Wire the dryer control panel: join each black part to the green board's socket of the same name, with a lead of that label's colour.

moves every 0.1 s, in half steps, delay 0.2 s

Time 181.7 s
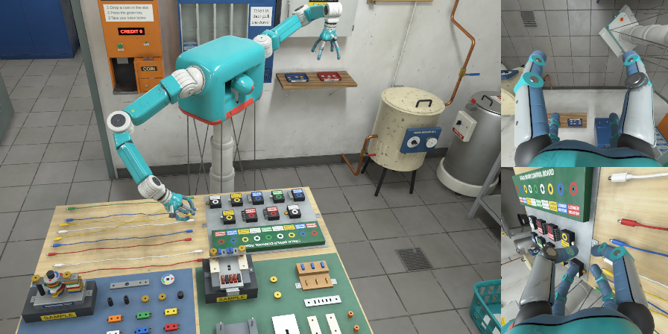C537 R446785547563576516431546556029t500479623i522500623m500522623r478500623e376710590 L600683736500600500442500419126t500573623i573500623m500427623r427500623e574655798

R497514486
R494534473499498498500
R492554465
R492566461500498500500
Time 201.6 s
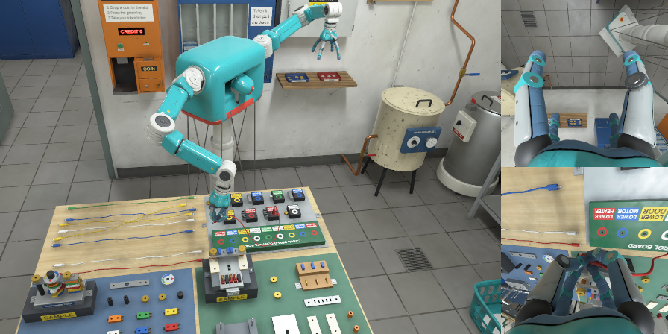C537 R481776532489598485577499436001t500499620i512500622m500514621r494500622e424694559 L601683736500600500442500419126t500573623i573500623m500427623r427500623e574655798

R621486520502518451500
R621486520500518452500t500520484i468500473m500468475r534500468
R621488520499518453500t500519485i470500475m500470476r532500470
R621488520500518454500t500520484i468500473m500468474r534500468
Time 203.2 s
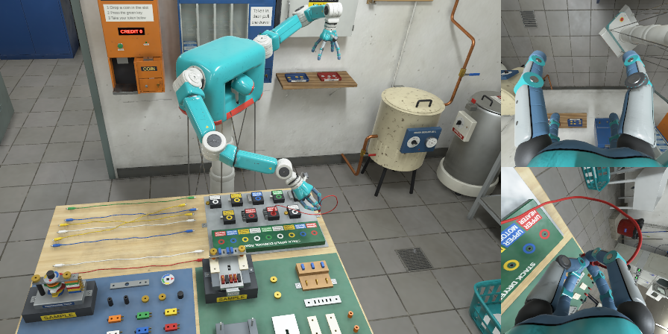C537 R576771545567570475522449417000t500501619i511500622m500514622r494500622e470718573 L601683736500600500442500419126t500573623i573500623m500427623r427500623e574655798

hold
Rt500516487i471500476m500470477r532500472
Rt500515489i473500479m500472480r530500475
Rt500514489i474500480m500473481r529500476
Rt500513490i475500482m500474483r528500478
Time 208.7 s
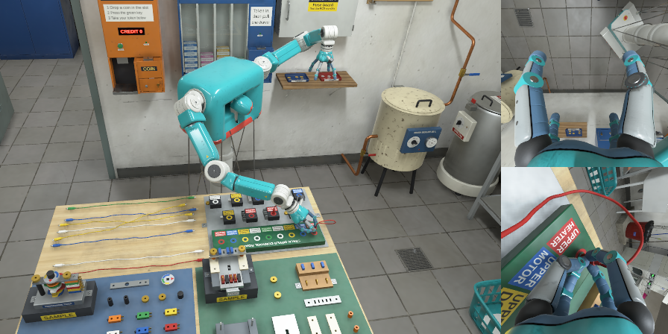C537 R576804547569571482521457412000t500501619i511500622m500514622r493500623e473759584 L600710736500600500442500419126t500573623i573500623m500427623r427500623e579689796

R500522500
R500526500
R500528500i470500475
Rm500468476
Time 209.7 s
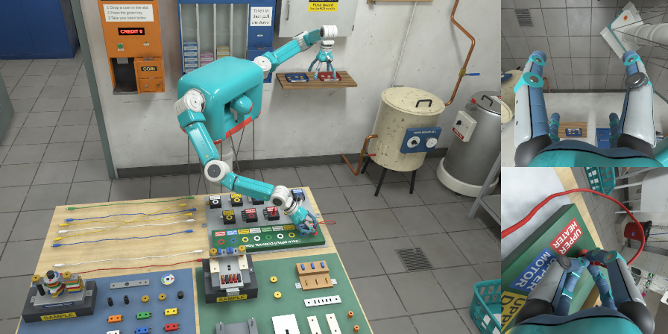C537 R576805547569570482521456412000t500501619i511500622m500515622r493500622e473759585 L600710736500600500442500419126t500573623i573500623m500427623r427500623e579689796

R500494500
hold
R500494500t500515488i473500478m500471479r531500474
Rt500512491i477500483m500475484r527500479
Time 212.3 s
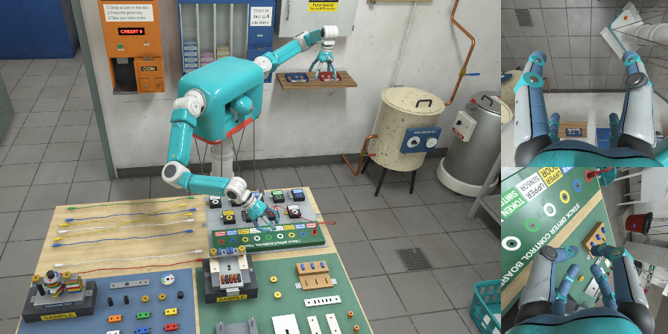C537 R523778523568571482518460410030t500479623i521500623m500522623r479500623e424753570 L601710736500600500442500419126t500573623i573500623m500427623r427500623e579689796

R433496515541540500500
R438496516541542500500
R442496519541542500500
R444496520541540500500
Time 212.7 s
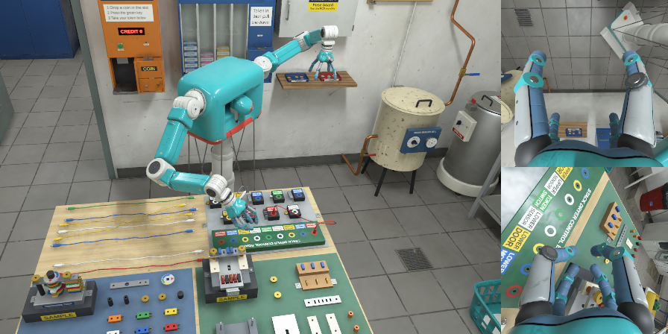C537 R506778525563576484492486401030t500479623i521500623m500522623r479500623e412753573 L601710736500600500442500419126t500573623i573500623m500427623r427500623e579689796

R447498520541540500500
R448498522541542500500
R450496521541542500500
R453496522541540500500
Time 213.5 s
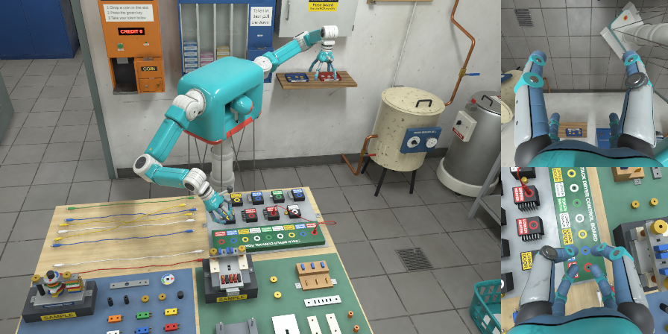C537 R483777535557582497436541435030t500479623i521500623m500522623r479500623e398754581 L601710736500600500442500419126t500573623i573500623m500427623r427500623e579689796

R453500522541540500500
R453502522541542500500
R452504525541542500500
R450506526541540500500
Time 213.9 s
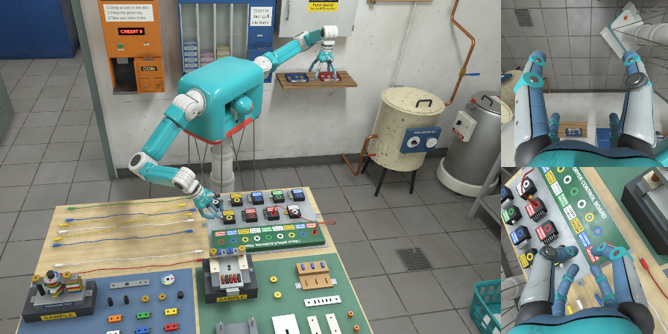C537 R473778540557582504421556474030t500479623i521500623m500522623r479500623e392756587 L601710736500600500442500419126t500573623i573500623m500427623r427500623e579689796

R448508527541540500500
R447510528541542500500
R443516529541542500500
R441522533540538498500
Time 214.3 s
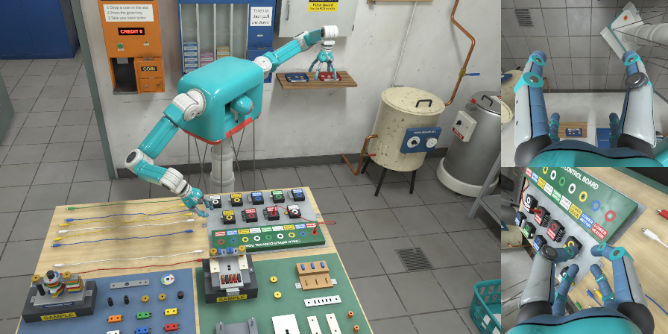C537 R462780546560580511420557518030t500479623i521500623m500522623r479500623e386758595 L601710736500600500442500419126t500573623i573500623m500427623r427500623e579689796

R436538538531530499500
R436552538519520501500
R455554530510510501500
R478546514
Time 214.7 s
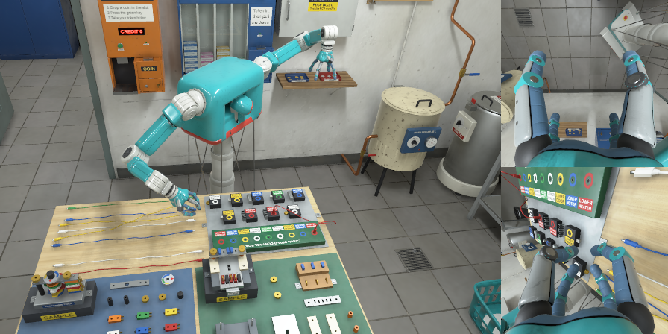C537 R448787554564576516430548553030t500479623i521500623m500522623r479500623e379761609 L600710736500600500442500419126t500573623i573500623m500427623r427500623e579689796

R493528504
R498508501
hold
hold
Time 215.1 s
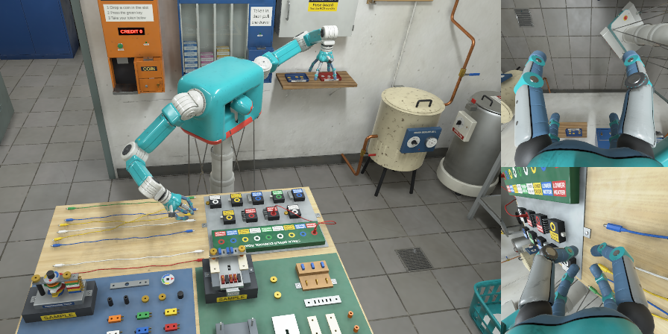C537 R443795557564575516431546556030t500479623i521500623m500522623r479500623e378762613 L601710736500600500442500419126t500573623i573500623m500427623r427500623e579689796

hold
hold
R502498499
hold
hold
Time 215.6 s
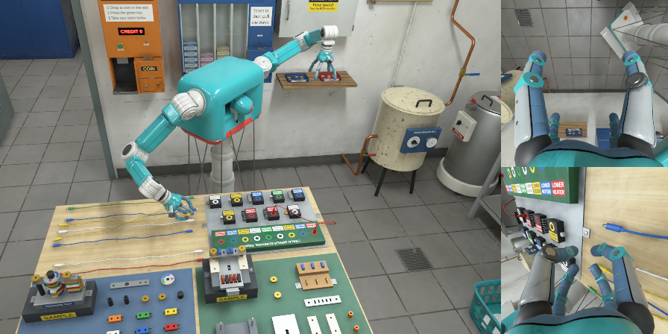C537 R444795557564576516431546555030t500479623i521500623m500522623r479500623e378762613 L600710736500600500442500419126t500573623i573500623m500427623r427500623e579689796

hold
R503514485500498500500
R505534468500496500500
R506554462500496500500
R506564465500496500500
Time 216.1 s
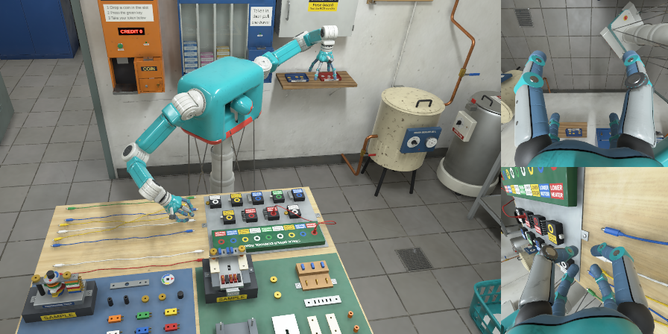C537 R444799553563575517430546554030t500479623i521500623m500522623r479500623e381763610 L600710736500600500442500419126t500573623i573500623m500427623r427500623e579689796

R502556476
R501540490
R501522497
hold
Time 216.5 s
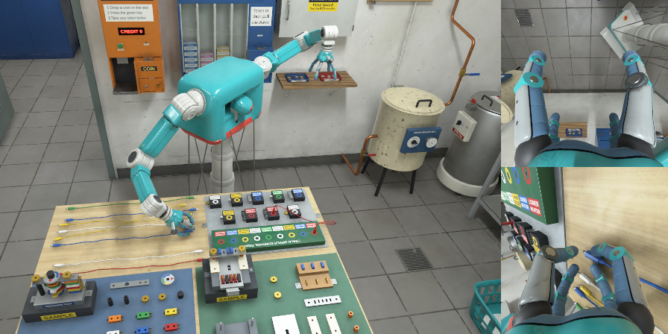C537 R445811548563575519429546553029t500479623i520500623m500521623r479500623e386766606 L601710736500600500442500419126t500573623i573500623m500427623r427500623e579689796

R498506501500500500500i503500501m500503501
Ri504500501
Rm500504502
Ri505500502m500505502
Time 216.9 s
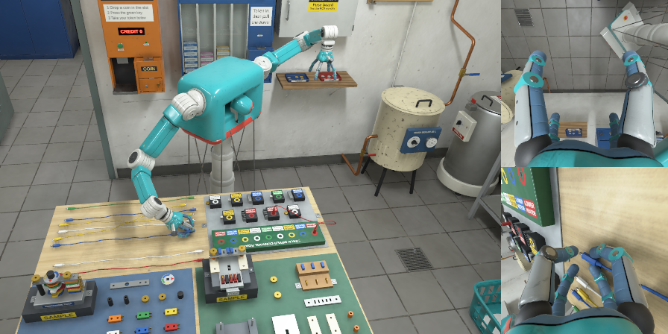C537 R445811548563575518429547553026t500479623i519500622m500519622r479500623e386766606 L601710736500600500442500419126t500573623i573500623m500427623r427500623e579689796

Rt500504500i499500501m500499502r505500500
Ri498500501
Rt500505500i497500501m500498501r505500500
Rt500505500i497500501r506500500
Rt500504500i503500501m500502501r505500500
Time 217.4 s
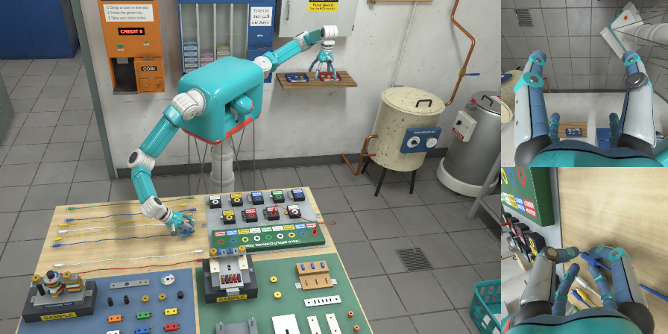C537 R445811548563575518429547553021t500482623i517500622m500516622r482500623e386766606 L600710736500600500442500419126t500573623i573500623m500427623r427500623e579689796

Rt500505500r506500500
Rt500505500r506500500
Rt500505500i503500501r506500500
Rt500505500r506500499
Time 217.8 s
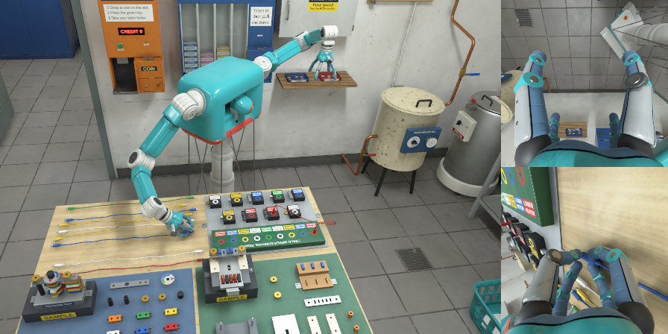C537 R445811548563575518429547553015t500487623i516500622m500516622r488500624e386766606 L600710736500600500442500419126t500573623i573500623m500427623r427500623e579689796

Rt500505500m500503501r506500499
Rt500505500r506500499
Rt500505500
Rt500511493i486500493m500486493r517500489
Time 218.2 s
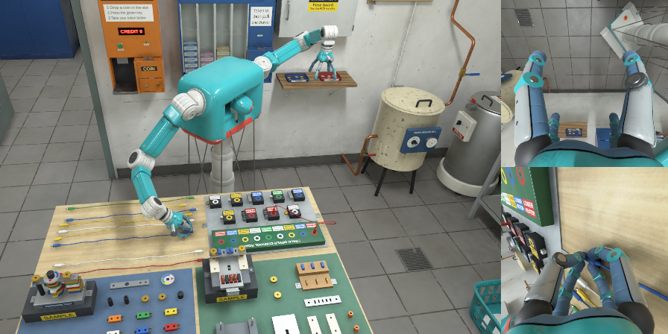C537 R445812548563575518429547553010t500492624i516500622m500516622r493500624e386766606 L600710736500600500442500419126t500573623i573500623m500427623r427500623e579689796

Rt500523481i469500478m500469478r533500470
Rt500531467i460500460m500459460r541500449
Rt500530470i461500462m500462462
Rt500528473m500462462r540500452
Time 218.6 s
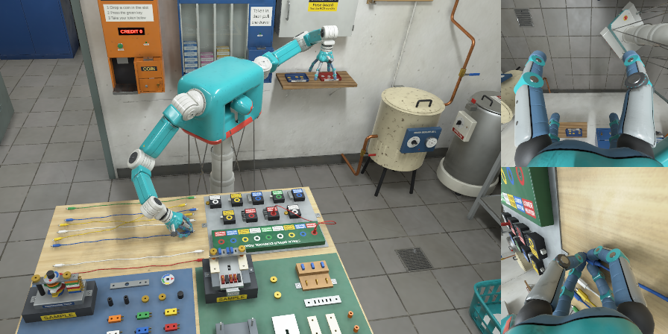C537 R445812548563575518429547553003t500496622i513500621m500513621r495500623e386766606 L601710736500600500442500419126t500573623i573500623m500427623r427500623e579689796

Rt500527474
hold
hold
hold
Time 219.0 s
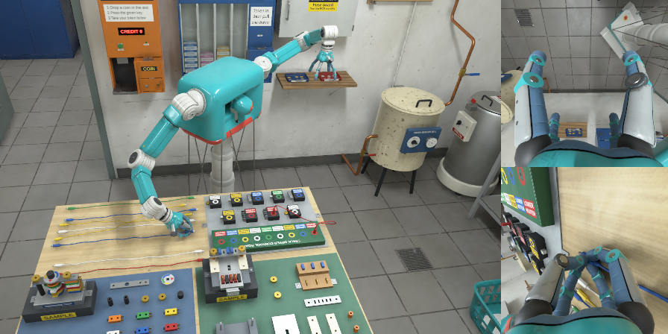C537 R445812548564575518429547553002t500497620i513500621m500512621r495500623e387766606 L600710736500600500442500419126t500573623i573500623m500427623r427500623e579689796

R501476502
R505444504
R513408507495496503500t500525477i463500466m500464466r538500457
R523388512489490504500t500521483i468500475m500469475r534500467
R545384519478478505500t500519485i470500477m500471477r532500470
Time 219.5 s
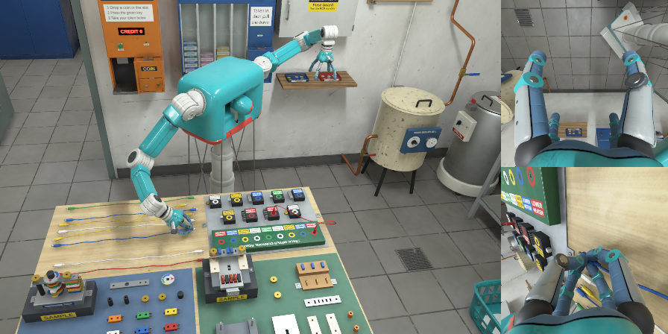C537 R446804548563576518429547553002t500497620i513500621m500512621r495500623e384763605 L600710736500600500442500419126t500573623i573500623m500427623r427500623e579689796

R565392526467468511500
R583410529461464513500
R593430531458462512500
R598450528458460512500
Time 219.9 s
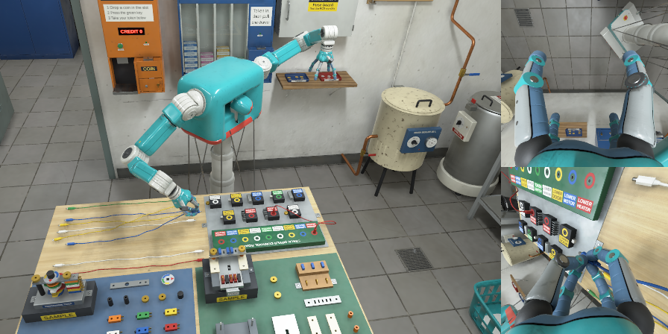C537 R457780552555583513418550528002t500497620i513500621m500512621r495500623e383755596 L600710736500600500442500419126t500573623i573500623m500427623r427500623e579689796

R600466527458460512500e559478428
R600476522458462512500
R599484518458462512500
R599490513458462512500t500521483i469500475m500469475r534500467
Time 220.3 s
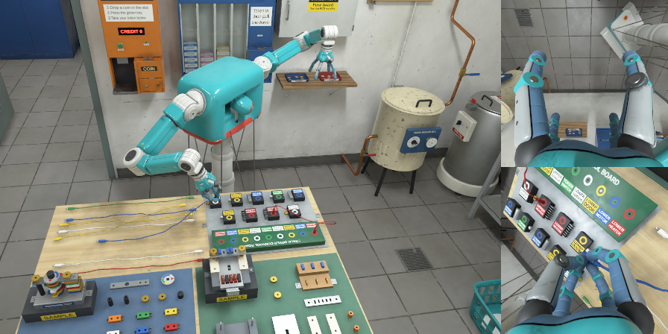C537 R479771558544590500411544486002t500497620i513500621m500512621r495500623e395749580 L600710736500600500442500419126t500573623i573500623m500427623r427500623e579689796

R599494509458462512500t500524479i465500469m500466469r537500460
R596496504458462512500t500526476i463500464m500463464r539500455
R598498498457460513500t500527474i462500462m500462462r540500452
R597502494458460512500
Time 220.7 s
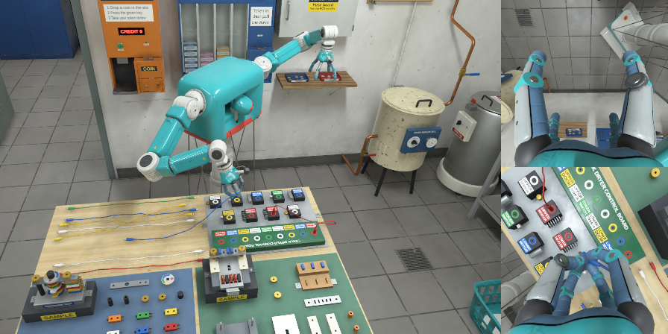C537 R501769560538591482417525450002t500497620i513500621m500512621r495500623e416745568 L601710736500600500442500419126t500573623i573500623m500427623r427500623e579689796

R597504489458462512500
R598506487458462512500
R599510481458462512500
R603518475457462513500
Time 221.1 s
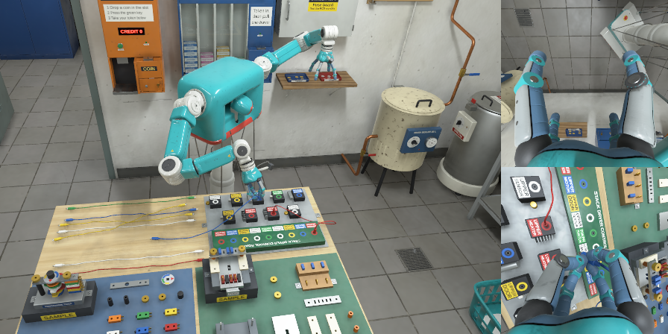C537 R523770557537586465436496424002t500497620i513500621m500512621r495500623e437744564 L601710736500600500442500419126t500573623i573500623m500427623r427500623e579689796

R605526471458462512500
R606542468460462511500e575500515
R600558465462466510500e571504520
R581576469474478507500
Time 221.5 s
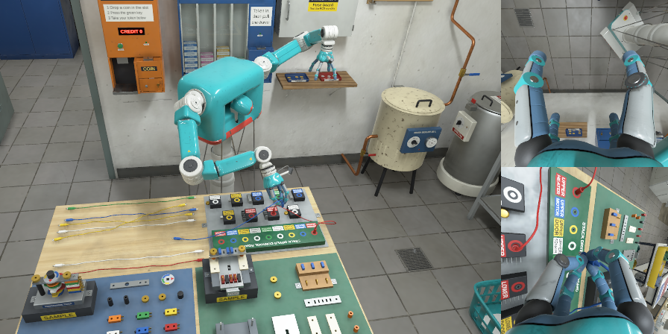C537 R546775551541576450462464415002t500497620i513500621m500512621r495500623e456744566 L601710736500600500442500419126t500573623i573500623m500427623r427500623e579689796

R559590479490488503500
R533580489497496499500
R510560494
R499532498t500525476i463500465m500464465r538500456
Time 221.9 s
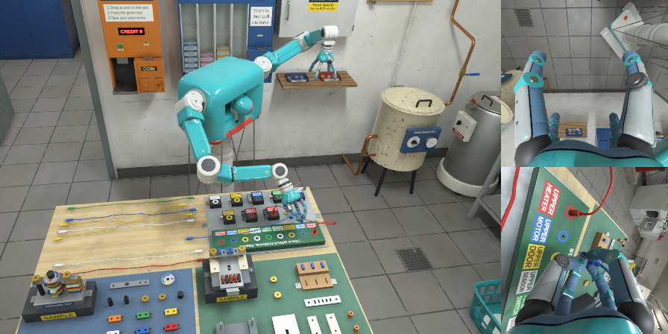C537 R563792545545570445478449417002t500497620i513500621m500512621r495500623e467749573 L601710736500600500442500419126t500573623i573500623m500427623r427500623e579689796

Rt500521483i469500475m500469475r534500467
Rt500519485i470500477m500471477r532500470
hold
R498498501
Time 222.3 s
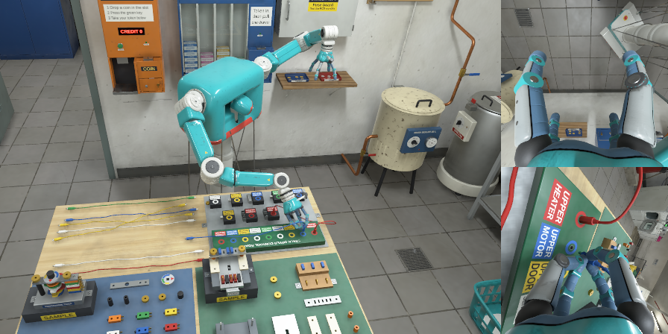C537 R564798544545570444477449417002t500497620i513500621m500512621r495500623e468751574 L601710736500600500442500419126t500573623i573500623m500427623r427500623e579689796

hold
Rr533500469
R497498502
hold
R498496501
hold
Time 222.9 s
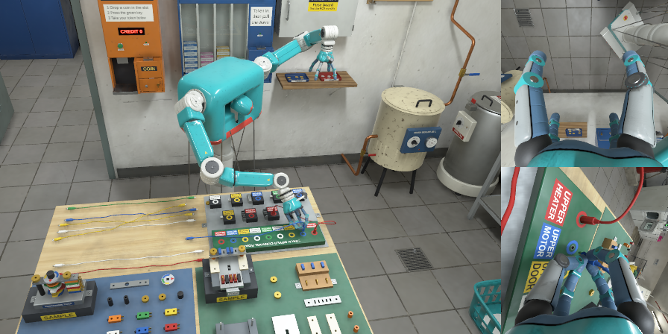C537 R563799544545570445477449417002t500497620i513500621m500512621r495500623e468751574 L601710736500600500442500419126t500573623i573500623m500427623r427500623e579689796

hold
R501504506
R506512510
R505514509
R500512504
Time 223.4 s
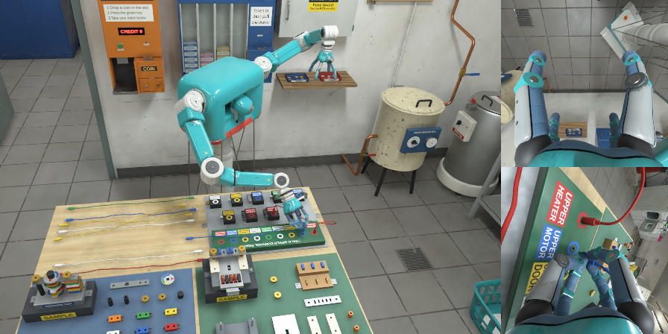C537 R564800545545570445477449417002t500497620i513500621m500512621r495500623e468752575 L601710736500600500442500419126t500573623i573500623m500427623r427500623e579689796

R498510501
R498508501
R498506501
R498508501t500521483i469500475m500469475r534500467
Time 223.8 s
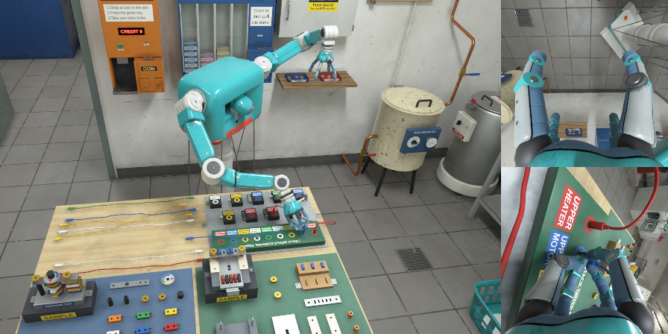C537 R564803546546569444477449417002t500497620i513500621m500513621r495500623e469753576 L601710736500600500442500419126t500573623i573500623m500427623r427500623e579689796

R498508501t500523480i465500470m500466470r537500461
R498508501t500526476i463500464m500463464r539500455
Rt500527474i462500462m500462462r540500452
hold
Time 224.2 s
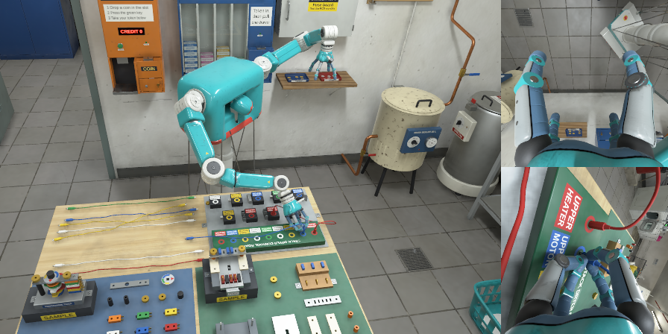C537 R564803546546569444476449417002t500497620i513500621m500513621r495500623e469753576 L600710736500600500442500419126t500573623i573500623m500427623r427500623e579689796

R499508503
R499512503e503498501
R499520503
R499524503
R499526503
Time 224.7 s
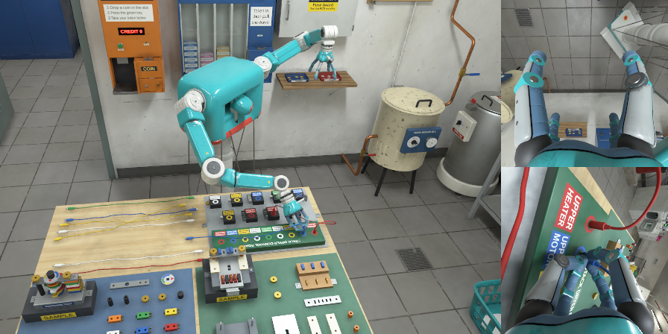C537 R564804545546569444476449418002t500497620i513500621m500513621r495500623e469753576 L600710736500600500442500419126t500573623i573500623m500427623r427500623e579689796

hold
R501520502
R499518503
hold
